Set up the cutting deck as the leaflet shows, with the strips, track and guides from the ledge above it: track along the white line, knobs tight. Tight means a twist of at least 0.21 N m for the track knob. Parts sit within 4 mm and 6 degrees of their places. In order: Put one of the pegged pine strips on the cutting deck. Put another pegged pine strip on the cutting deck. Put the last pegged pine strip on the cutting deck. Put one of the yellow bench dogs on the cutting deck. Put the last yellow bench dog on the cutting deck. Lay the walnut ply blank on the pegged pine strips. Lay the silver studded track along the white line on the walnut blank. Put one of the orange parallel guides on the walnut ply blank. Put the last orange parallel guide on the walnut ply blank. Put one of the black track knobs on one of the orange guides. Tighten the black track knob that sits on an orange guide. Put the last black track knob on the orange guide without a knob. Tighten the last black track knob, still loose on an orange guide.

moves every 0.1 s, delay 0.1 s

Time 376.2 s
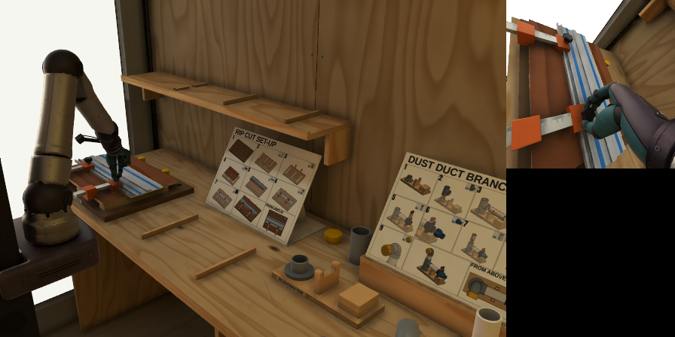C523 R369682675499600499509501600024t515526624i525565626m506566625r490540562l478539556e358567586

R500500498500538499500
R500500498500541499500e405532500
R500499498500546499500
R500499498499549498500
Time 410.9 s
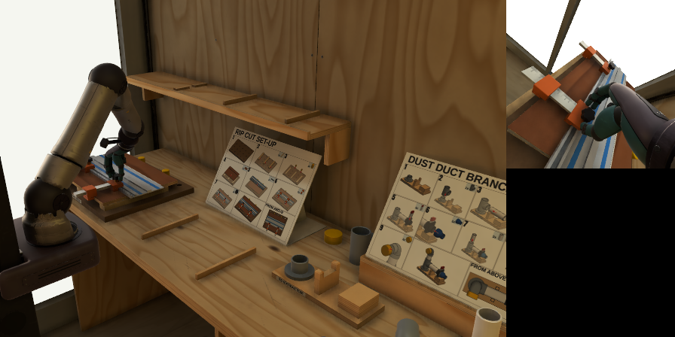C523 R369682674500600500425500566031t515523624i524569625m506569625r490540566l478539560e396577588

Rt500503500i500495500m500495500
Rt500501500i500495500m500495500
Rt500498500i500495500m500495500
R500499499500508500500t499500500i500499500m500499500
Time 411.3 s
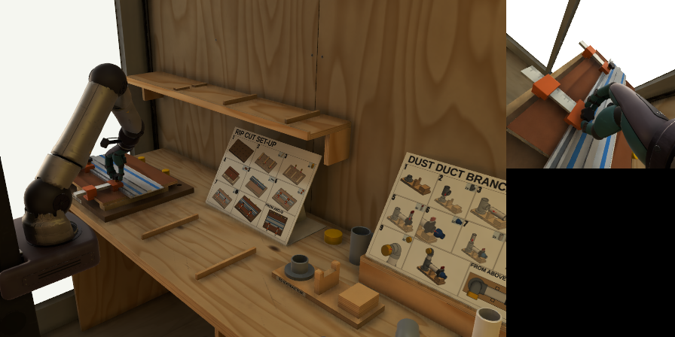C523 R369682674500600500425500566026t515524624i524566626m506565626r490540566l478539560e396577589

R500500499499522500500t500505499i500499499m500499499r500500499l501500499
R501500499499535500500t500505499i500499499m500499499r500500498l501500498
R500499499500543500500i499497499m500498499r500500497l501500497
R500499499500547499500t502503500
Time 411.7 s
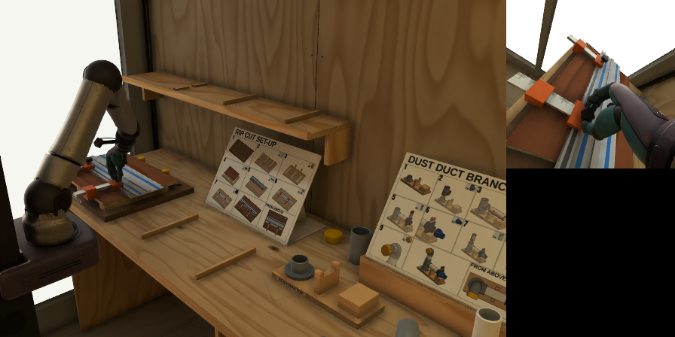C523 R369683675500600499447501585025t513525624i524565625m506565625r490540564l479539558e390573587

R499500498500548499500r500501498l500501498
R499499498501541499500t503504500
hold
R500497499501513500500
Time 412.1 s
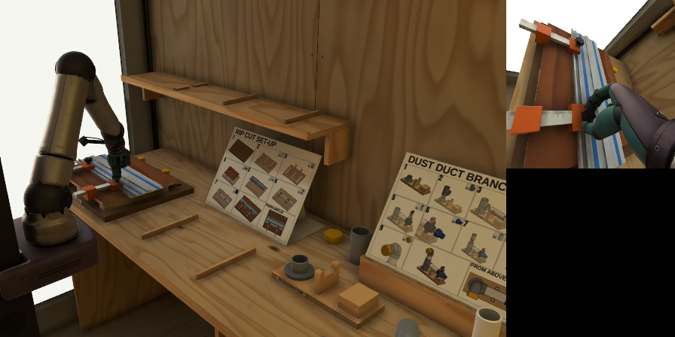C523 R369683675500600499487501599025t514524624i523564625m506565625r490541562l479540556e375569586

R501498499
hold
hold
hold
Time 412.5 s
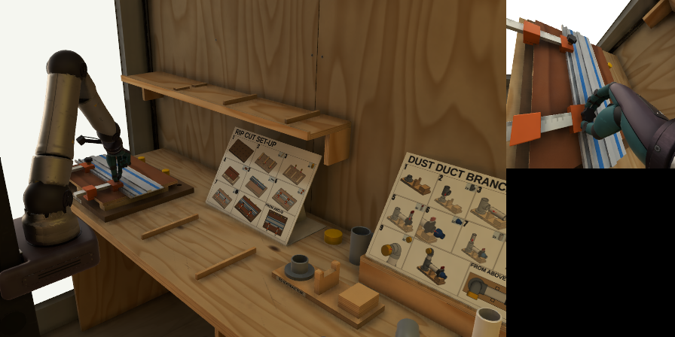C523 R369683675500600499494501600025t515524625i523564625m506565625r490541562l479540556e370568586

Rt500502500i500499500m500499500
Rt500501500i500499500m500499500
Rt500498500i500502500m500502500
Rt500496500i500505500m500505500
Rt500494500i500508500m500509500r500500501l500500501
Rt500497500m500507500r500500502l500500502
Rt500499500l500499502
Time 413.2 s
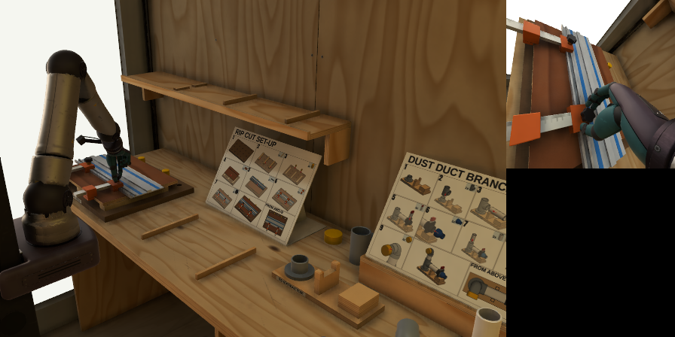C523 R369683675500600499494501600037t515519625i524571625m506572626r490541562l478540557e370568586

Rt500501500r500500502l500499502
Rr500500502
hold
Rl501500501
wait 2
R500498498
R500497497t500507500i500494500m500493500
Rt500513500i500488500m500487500r500499500
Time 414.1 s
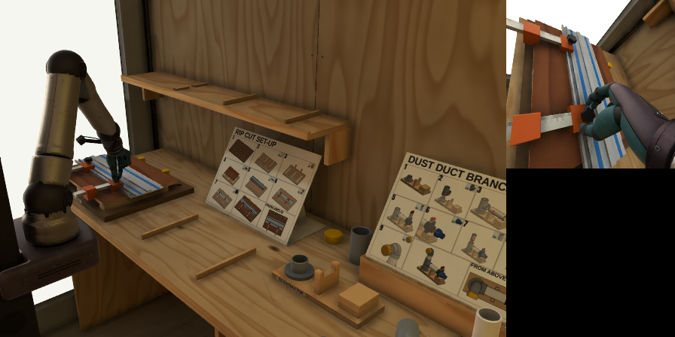C523 R369683675500600499494501600039t515520625i524573625m506574626r490541566l479539560e370568586

Rt500512500m500488500
Rt501509498i500498499m500497498l500500499
Rt502520493i499494497m499493495r500500497l500500498
Rt503529488i498489495m499489493l500500497
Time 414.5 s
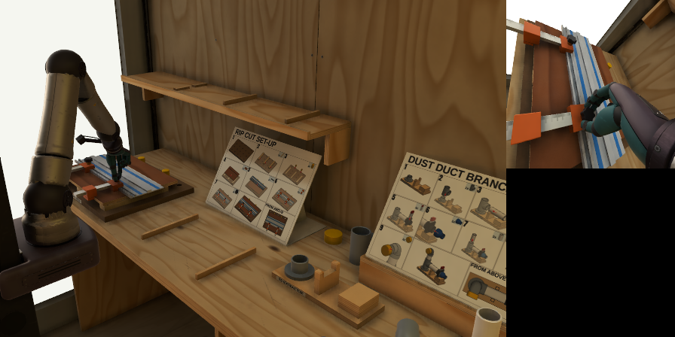C523 R369682674500600499494501600024t515526626i524565626m507566626r490540566l479539560e369567585

R500499499501502500500t503529488i498487496m499487494r500500497
R500499500501508500500t504530487i498486495m500487494r500500497l501501497
R499499500500516500500m500486494r500500497
R499499500500521500500r500500497l501501498
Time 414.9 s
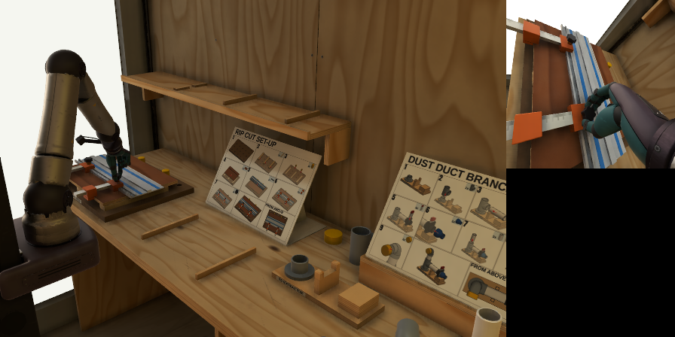C523 R369682674500600500496500600022t515529624i524565625m506566625r490540562l479539556e369567585

R499499500500524500500t504530488r500500497l500500498
R499499500500526499500l500500498
R499498500500525499500r500501498l500500498
R499498500501519499500
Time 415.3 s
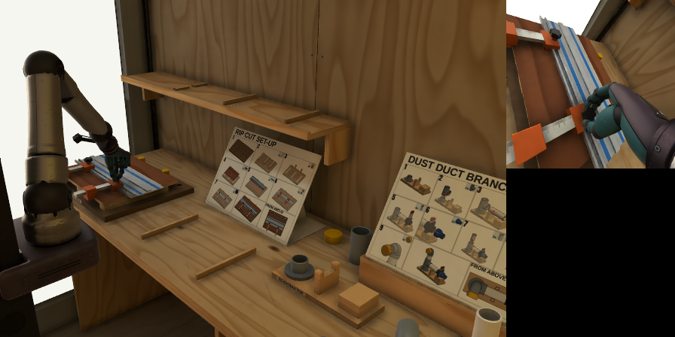C523 R369683674499600499519501598022t513529624i524565624m506566624r490540559l479540553e352568586

hold
R500498500t508530488r499501499l500501499
hold
hold
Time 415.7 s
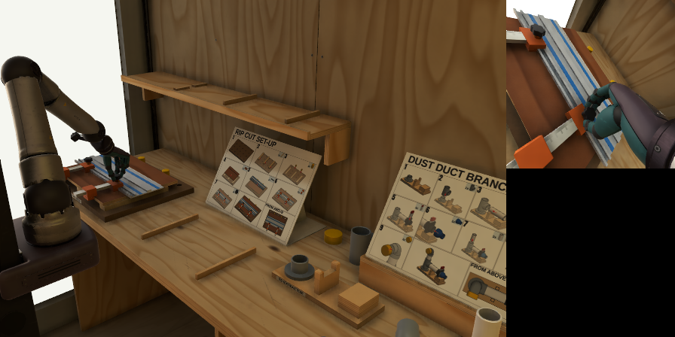C523 R369682674500600500535500594021t512529623i524564624m506566624r490541557l479540552e338572586

Rt509530488r500501499l500501499
hold
hold
hold
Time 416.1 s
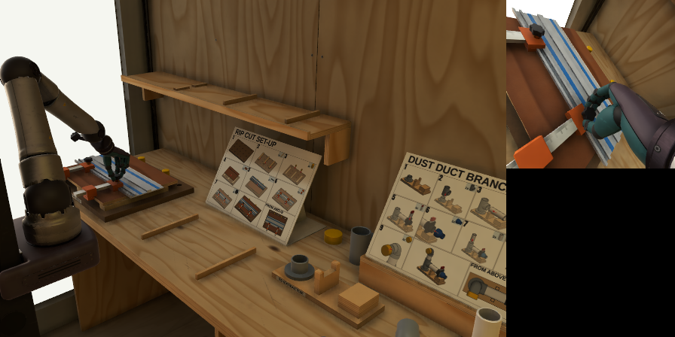C523 R369682674500600500535500594022t513529624i524564624m506566624r490542556l478542551e338572586

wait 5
Rt509531488i497487496r500501500
hold
hold
hold
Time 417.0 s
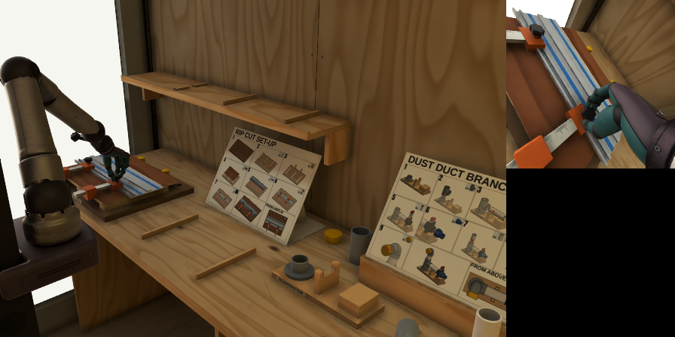C523 R369682674500600500535500594022t514529624i524565624m506566624r490543556l478542551e338572586

hold
Rt504516495i499493498m500493497
Rt499500500i500499500m500499500
Rt500498500i500502500m500502500
Rt500496500i500504500m500504500
Rt501494500i500507500m500507500r500499502l500499501
Rt502494500r500498504l501497503
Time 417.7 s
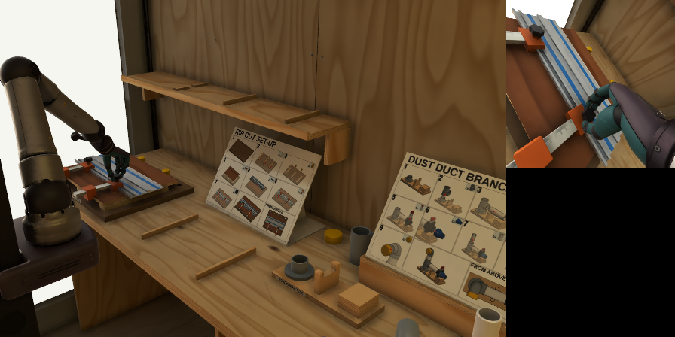C523 R369682675500600500535500594028t513525624i524567625m506568625r490543556l478542551e338572586

Rt501496500m500502500r500499503l500499504
Rt501499500r500499506l500499503
Rm500499500l500501504
Rr500499505l501499505
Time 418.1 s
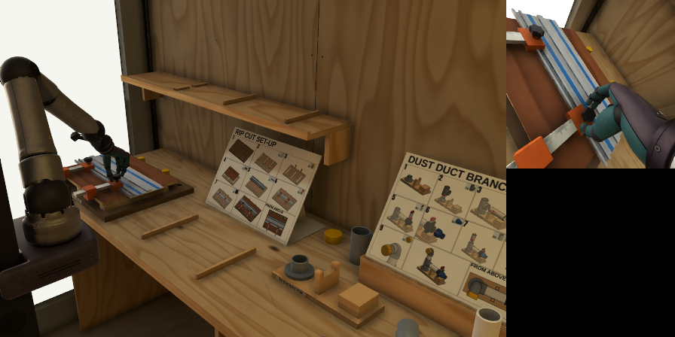C523 R369682675500600500535500594038t515520624i524573625m506573625r490541560l478540554e338572586

Rr500500502
Rr500500502
hold
hold
R500498499
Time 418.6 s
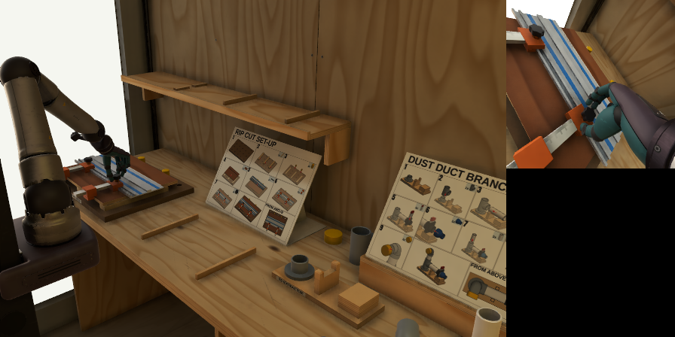C523 R369682675500600500535500594037t515520624i524573625m506573625r490540566l479539559e338572586

Rt500505500i500496500m500495500
R501497499499500501500t500511500i500490500m500489500
Rt500511500i500490500m500489500
Rt500501500i499500500m499500500
R500499498500500500500t501512496i499499499m499496497r500500498l500500499
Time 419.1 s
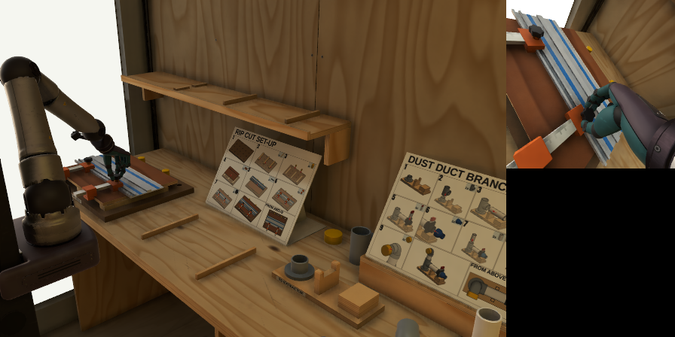C523 R369682675499600499535501594025t515526625i524565625m507566626r490540566l479539559e338572586

Rt502522492i498494497m499491495r500500497l500500497
R500500499500501500500t502518494i499494498m500492496l501500497
R500500499500508500500i499493498m500492497r500500497
R500500500500515500500t502520494i499492498m500490496r500500497l501501498
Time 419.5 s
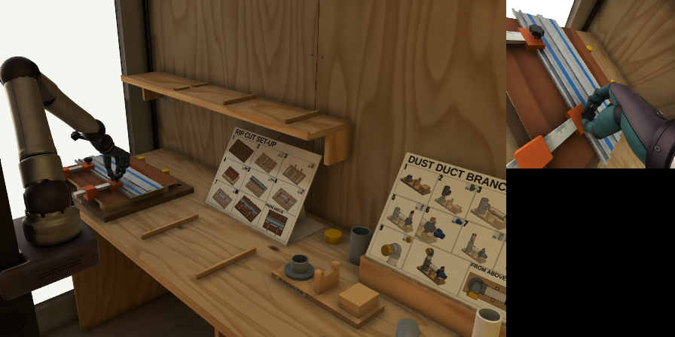C523 R369682674499600499536501593023t515528623i523566624m506566624r490540563l479539557e338572586

R500499500500521499500t502523492i499490498m500489496l500500498
R500499500500524499500t504527490i499489497m500487495r500500497l500500498
R500499500500526499500t505528489l500500498
R500499500500525500500t506531488i498486496m499483494r500501497l500501498
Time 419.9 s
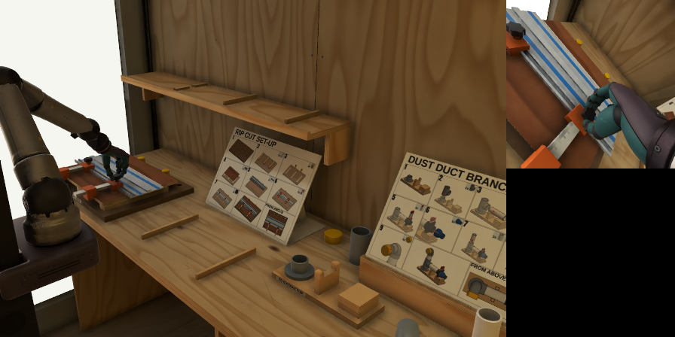C523 R369682675499600499555501584022t512528623i524565624m506566624r490540560l479539554e324578586

R500499500500519500500t507531488l500501498
hold
Rt510531488i497488496r499501498l500501498
hold
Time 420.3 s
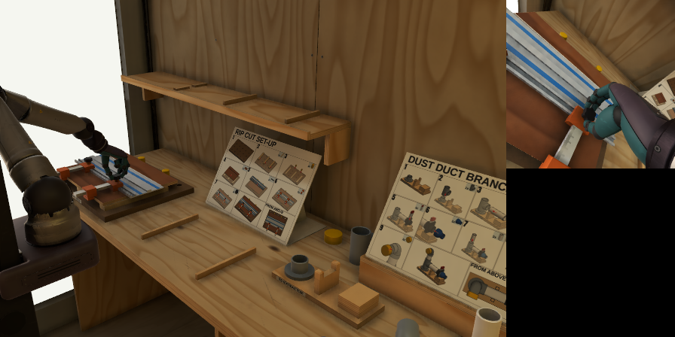C523 R369682675499600499570501572022t510528623i524563625m506566625r490541557l479541552e312588587

hold
hold
Rt511532488m500483493r500501500
hold
hold
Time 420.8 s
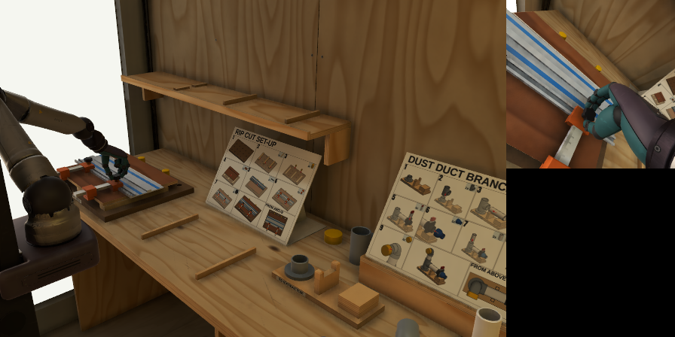C523 R369682675499600499570501572022t511528624i523564625m506566625r490542556l478541551e311589587

hold
hold
Rt511532487
hold
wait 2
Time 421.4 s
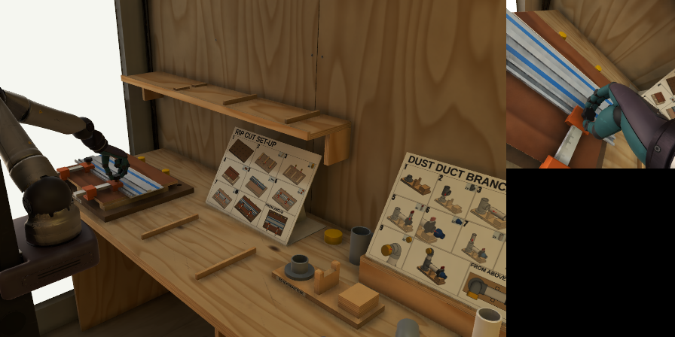C523 R369682675499600499570501572022t512528624i523564625m507566625r490543556l478541551e311589587

Rt512532487
hold
hold
hold
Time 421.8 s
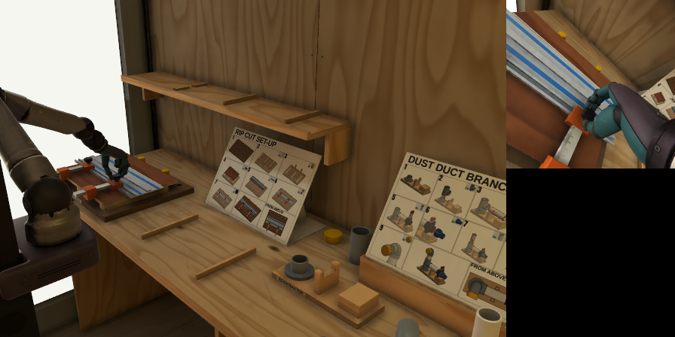C523 R369682675499600499570501572022t513528624i523564625m507566625r490543556l478541551e311589587

R500499499t506517495i499493498m499491497
Rt499500500i500499500m500499500
Rt500498500i500502500m500502500
Rt500496500i500504500m500504500
Rt502493500i500508500m500507500r500499502l500499501
Rt503494500i500508500m500507500r500497503l500498505
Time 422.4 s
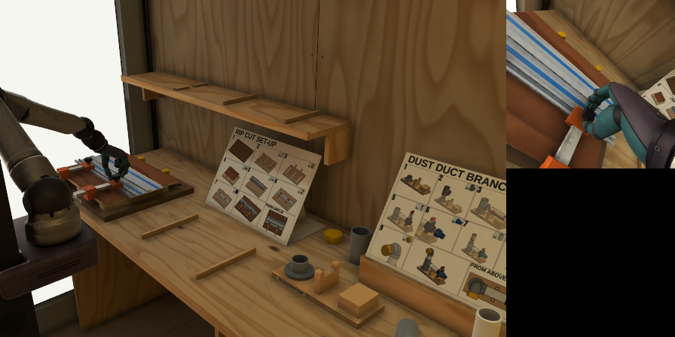C523 R369682675499600499570501571027t512525624i524567625m506569625r490543556l478541551e311589587

Rt502497500i500504500m500503500r500498506l500499504
Rr500499504l501499503
Rm500498500r500500503l501500502
Rm500499500r500500502
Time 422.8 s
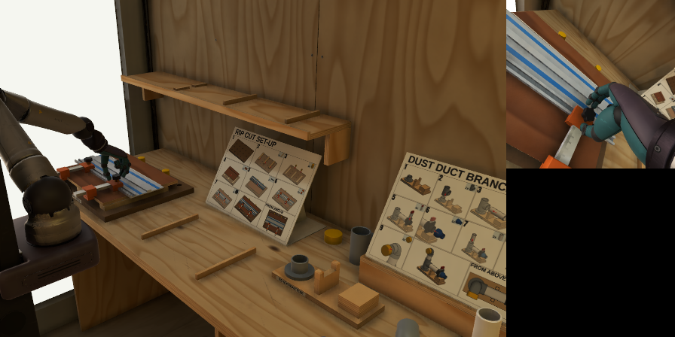C523 R369682675499600499570501571038t514520624i524573625m506574625r490540561l478540555e311589587

Rr500500502l500500502
Rr500500502
Rr500500502l500500502
Rr500500502
Rl500500502
hold
Rl501500501
R501500499
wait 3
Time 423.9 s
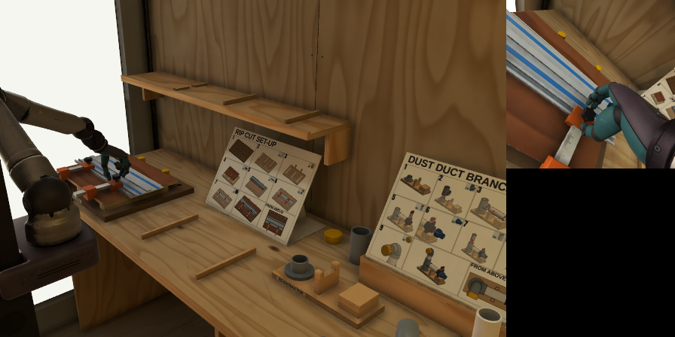C523 R369682675499600499570501571038t515520624i524573625m506573625r490540566l479539560e311589587

R501500499501500499500
R502500498t500505501i500495501m500494500
Rt500511501i500489501m500488500
Rt500511500i500489500
Rt501504499i500498499m500499499
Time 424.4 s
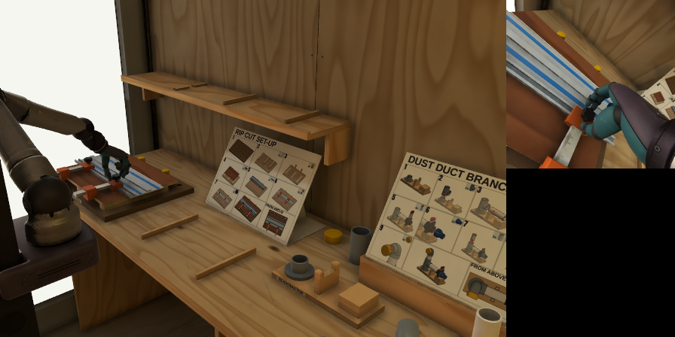C523 R369682675500600500570500571029t515524625i524568626m506568626r490540566l479539560e311589587

Rt502515495i499495497m500495496r500500498l500500498
Rt503526490i498490496m499490494r500500497
R501499499500501500500t502522493i498491497m499490496l501500497
R501499500500508500500t502523493i498489497m499489496r500500497
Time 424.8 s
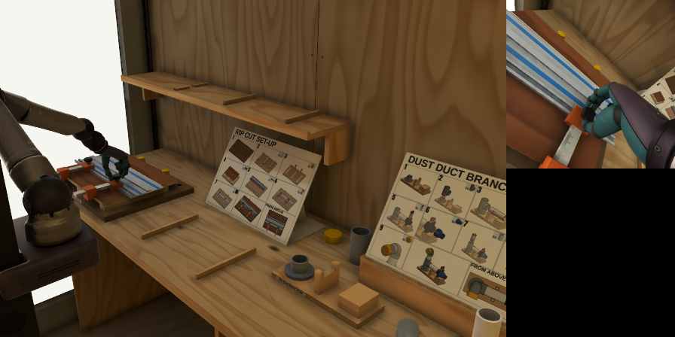C523 R369682674500600500570500571024t515527624i524566625m506566624r490540564l479539558e311589587

R501499500500515500500t503525491i498487496m500487495r500500497l501500498
R500499501501522500500t504529490i498486496m500486495l500500498e470539504
R500499501501525500500t506532487i498485495m500484494r500500497l500500498
R500499501501526500500l500500498
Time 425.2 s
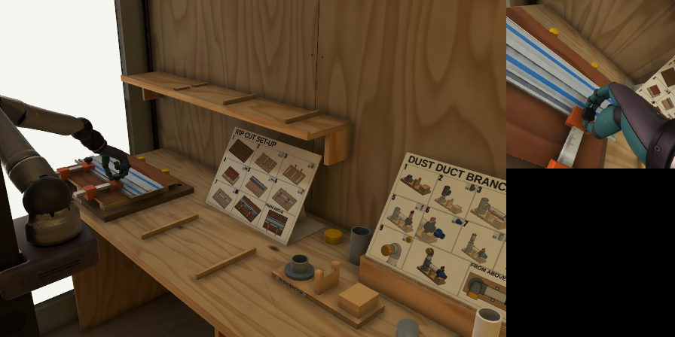C523 R369682675500600500578500562023t512527624i523565625m506566625r490540561l479539555e306595587

R500499501500525500500t509532487m499483493r500501497l500501498
R501499500500518500500t511532487i498487496l500501498
hold
Rt514532487i498489496r500501499l500501498
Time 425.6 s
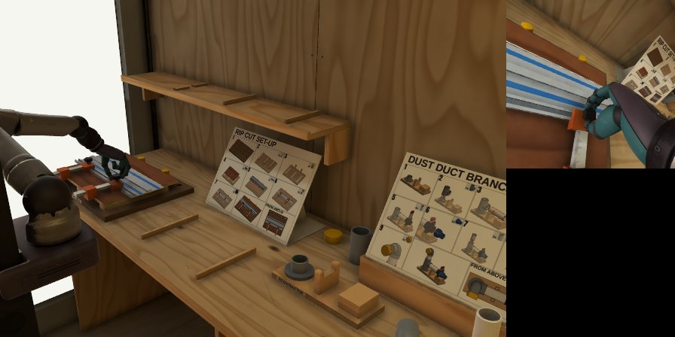C523 R369682675500600500592500540022t508528623i524562624m507566625r490540558l479540553e299606589

Rt515531488
hold
Rt516530489i497490497m499483493r499501499
hold
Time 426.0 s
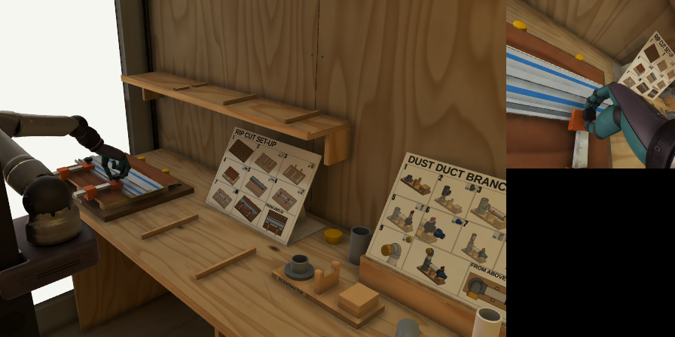C523 R369682675500600500593500537021t508528623i524562625m507566625r490541557l478541551e299607590

Rt517529489m499484493r499501499
hold
hold
hold
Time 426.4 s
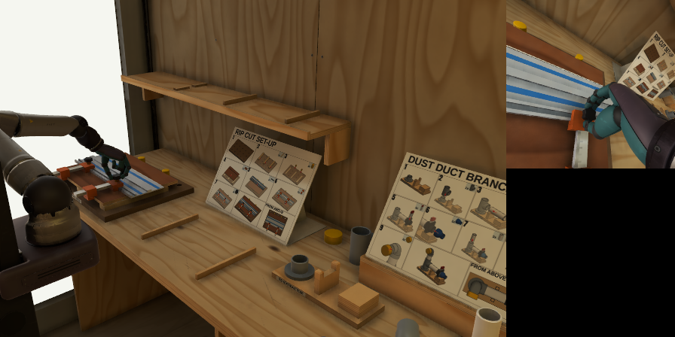C523 R369682675500600500593500537022t512527624i524563625m507566625r490542556l478541551e299607590

hold
R500499500500501500500
hold
hold
Rt514529489r500501500
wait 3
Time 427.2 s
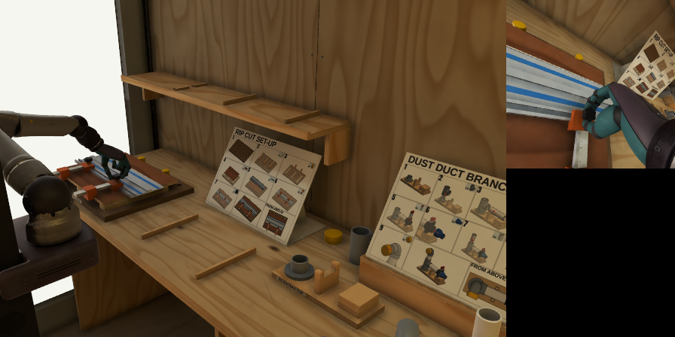C523 R369682675500600500593500537022t513527624i524563625m507566625r490543556l478541551e299607590

Rt507515496i499495498m499492497
Rt499500500i500499500m500499500
Rt500498500i500502500m500502500
Rt500496500i500504500m500504500
Rt501493500i500508500m500507500r500499502l500499501
Rt502494500i500508500m500507500r500500504l501497503
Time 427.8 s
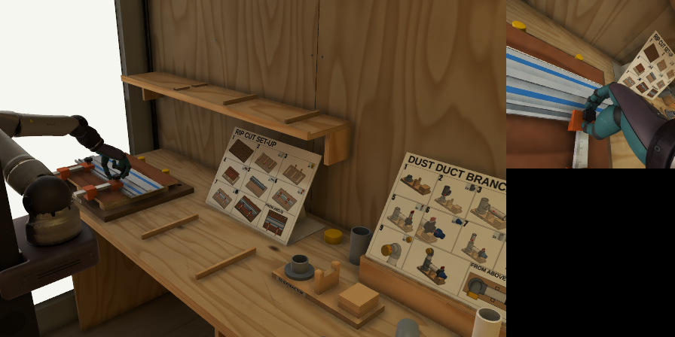C523 R369682675500600500593500537029t513524624i524566625m507570625r490543556l478541551e299607590

Rt502497500i500505500m500502500r500499504l501498505
Rt501500500
Rr500497504l500500502
Rt500501500r500498504l500501503
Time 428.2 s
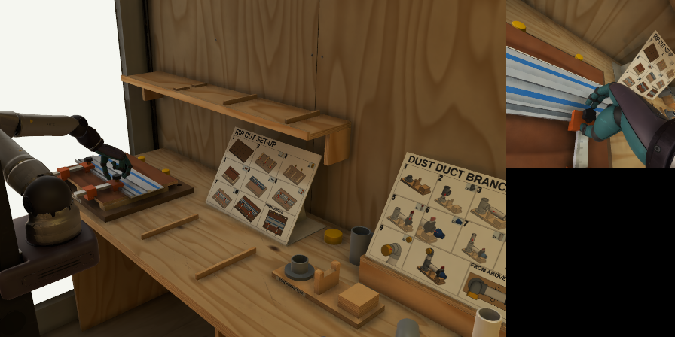C523 R369682675500600500593500536038t515520624i524573625m507573625r490542561l479539556e299607590

Rr500499505
Rr500500502l500500503
Rr500500502
hold
hold
